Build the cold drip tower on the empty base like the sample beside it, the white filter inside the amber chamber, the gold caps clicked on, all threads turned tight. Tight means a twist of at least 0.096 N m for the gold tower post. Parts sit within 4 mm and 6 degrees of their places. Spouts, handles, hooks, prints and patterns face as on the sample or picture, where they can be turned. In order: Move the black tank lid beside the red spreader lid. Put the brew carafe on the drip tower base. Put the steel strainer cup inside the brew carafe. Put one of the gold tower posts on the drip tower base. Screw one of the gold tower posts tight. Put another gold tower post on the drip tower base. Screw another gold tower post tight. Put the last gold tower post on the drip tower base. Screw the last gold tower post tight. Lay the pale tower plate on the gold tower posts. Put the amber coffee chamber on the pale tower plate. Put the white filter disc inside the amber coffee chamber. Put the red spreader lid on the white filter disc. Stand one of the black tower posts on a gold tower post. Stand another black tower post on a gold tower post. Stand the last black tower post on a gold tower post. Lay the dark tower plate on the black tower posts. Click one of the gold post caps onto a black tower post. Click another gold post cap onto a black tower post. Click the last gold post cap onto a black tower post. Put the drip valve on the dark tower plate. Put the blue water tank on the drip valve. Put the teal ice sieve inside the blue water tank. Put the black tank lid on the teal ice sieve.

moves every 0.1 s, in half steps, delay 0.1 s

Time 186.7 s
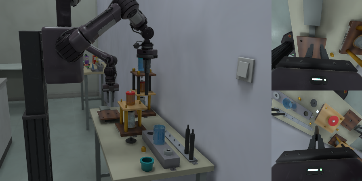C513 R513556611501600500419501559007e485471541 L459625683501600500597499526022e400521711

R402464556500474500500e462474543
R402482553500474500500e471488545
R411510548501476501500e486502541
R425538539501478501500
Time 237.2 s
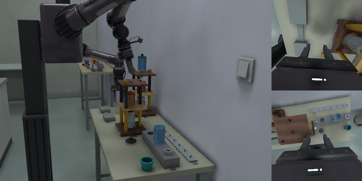C513 R500557581528596509528501404045e494461509 L473625687500600500597500526045e403535700

R558542433503466489500
R558564456503466489500
R556582484504466490500e504580449
R554592507507466490500e512590470
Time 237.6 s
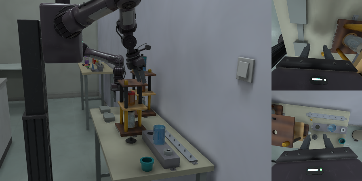C513 R513570571531593519551500414045e492473491 L473625687500600500597500526045e403535700

R547600523507466490500e517592488
R542600534507464490500
R538598544508464491500e519576518
R535596553511466491500e519576529 Le506504497
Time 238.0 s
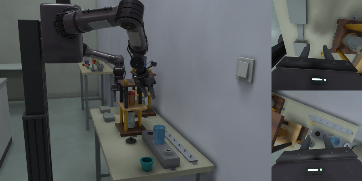C513 R524592578531590531572500430045e495491491 L474625687500600500597500526045e403535700

R531598557511466491500
R530598559510464493500
R527596562511464494500e514578555
R524594562513464495500e509580561
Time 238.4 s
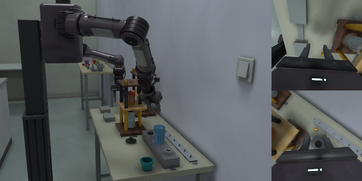C513 R531614590525586545587500451045e499506501 L474625687500600500597500526045e403535700

R518590553513468495500e503574564
R514580546510472496500
R508566535508478497500
R503548525507484498500
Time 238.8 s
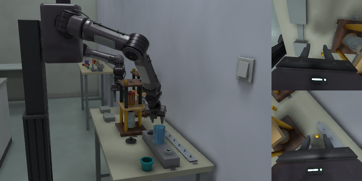C513 R535633599517582555596500471045e499520514 L474625687500600500597500526045e403535700

R500530511
R499514504
R497504503501498499500
hold
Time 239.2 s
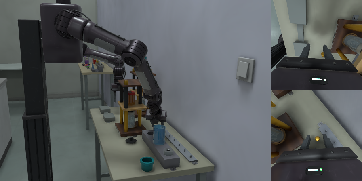C513 R535637601515581557597499475045e498524518 L473625687500600500597500526045e403535700

R499498499500500500500
hold
hold
R499506499
R500514497
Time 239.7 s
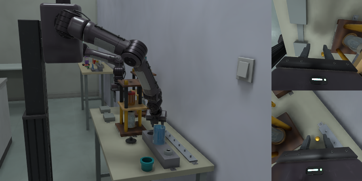C513 R535639601515581557597500475045e498525518 L473625687500600500597500526045e403535700

R499524499501500501500
R499532499
R499534499
R500528497500500500466
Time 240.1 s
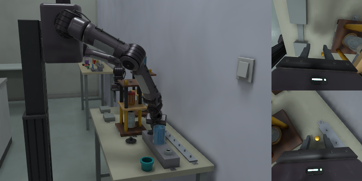C513 R536645601515581557597500475045e496530522 L474625687500600500597500526045e403535700

R497518497
R497508497
R499502499
hold
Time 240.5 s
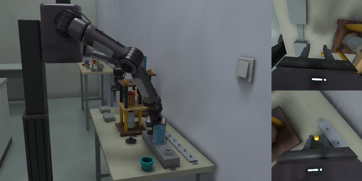C513 R536648601515581557597500475022e495532523 L473625687500600500597500526045e403535700

hold
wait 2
R497496497
R497490497
R500474497500498500500
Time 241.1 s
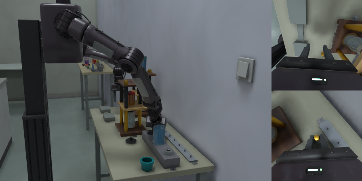C513 R535647601514581557597501475022e495531523 L474625687500600500597500526045e403535700

R500456497500494500500
R499432499500488500500e516458471
R497412500500484500500e517446464
R494392500500480500500e520430464
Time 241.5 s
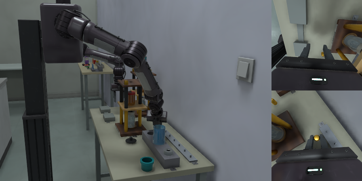C513 R535633601510581558598500482022e499522516 L474625687500600500597500526045e403535700

R494380500500476500500e519418468
R494374500501474501500e515416476
R492372503501472501500
R492372503500472500500
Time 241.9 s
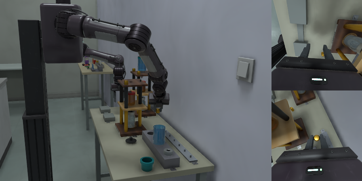C513 R534606602499581559600500501022e502503509 L474625687500600500597500526045e403535700

R492372503500474500500
R490372507500474503500
R488374510499474501500
R479384522500474500500
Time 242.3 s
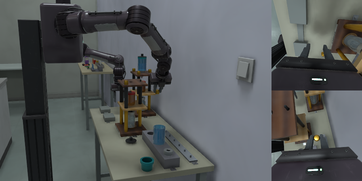C513 R532579603488581557598500520022e501487506 L473625687500600500597500526045e403535700

R470400532500472500500
R453428546500472500500
R438458557500476500500
R428486556501478501500
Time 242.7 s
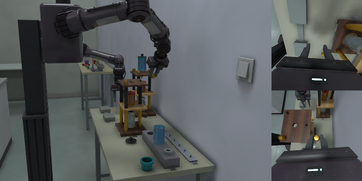C513 R521562615476581553591500541022e501478512 L473625687500600500597500526045e403535700

R428504547501480501500
R441514533500486500500e505500538
R459514517500492500500
R478510506
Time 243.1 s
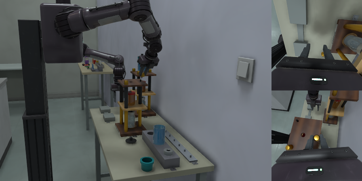C513 R510565622471581550587501550022e502478519 L473625687500600500597500526045e403535700

R489508500
hold
hold
hold
R499502499
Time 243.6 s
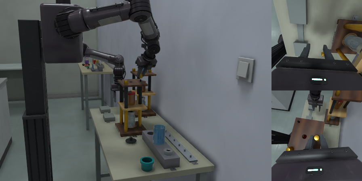C513 R509566622470581551587501550022e503479520 L474625687500600500597500526045e403535700

R497504497500498500500
R498510496
R498514496
R497520497
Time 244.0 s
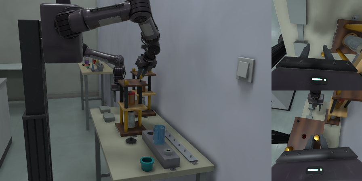C513 R509568622470581550586501550022e503480520 L473625687500600500597500526045e403535700

R497522497
R497520497
R500518497
R498520496
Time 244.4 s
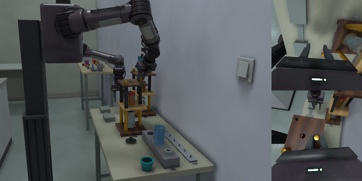C513 R509572622470581551586500551022e503482521 L473625687500600500597500526045e403535700

R498526496
R500528494
R500528494
hold
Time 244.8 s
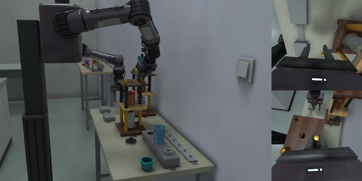C513 R509572623469580552586500551022e504483521 L473625687500600500597500526045e403536700

hold
R496514493
R497502492496502499511
R497500494
